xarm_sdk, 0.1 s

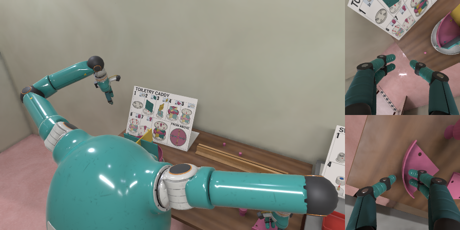R 309 -486 793, 8 6 -99, 82 56 10, 27, tips 0 -23 145, 12 21 147, -12 22 147. L 439 402 1097, 32 12 -94, -64 -71 -31, 30, tips 0 24 146, 12 -23 147, -12 -23 147. Base. Camera -410 -479 1753, 72 43 -55, 50 -87 -3
right.set_servo_cartesian([309.3, -485.8, 792.8, 174.2, -0.1, 124.5])
right.set_gripper_position(180)
right.move_thumb(0.0, -22.6, 145.1)
right.move_index(11.5, 20.7, 146.9)
right.move_middle(-11.5, 21.6, 146.6)
left.set_servo_cartesian([438.6, 401.6, 1096.6, -162.0, -8.8, -45.0])
left.set_gripper_position(202)
left.move_thumb(0.0, 24.2, 145.5)
left.move_index(11.5, -22.8, 146.6)
left.move_middle(-11.5, -23.1, 146.7)
base.move(0.0, 0.0, 0.0)

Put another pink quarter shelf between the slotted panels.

right.set_servo_cartesian([309.5, -484.8, 783.5, 174.1, 0.0, 124.4])
right.set_gripper_position(139)
right.move_thumb(0.0, -20.4, 145.1)
right.move_index(11.5, 17.5, 146.9)
right.move_middle(-11.5, 18.6, 146.6)
left.set_servo_cartesian([438.3, 401.6, 1096.8, -162.0, -8.8, -45.0])
left.set_gripper_position(205)
left.move_thumb(0.0, 24.3, 145.5)
left.move_index(11.5, -22.5, 146.5)
left.move_middle(-11.5, -23.4, 146.6)
base.move(0.0, -0.1, 0.0)
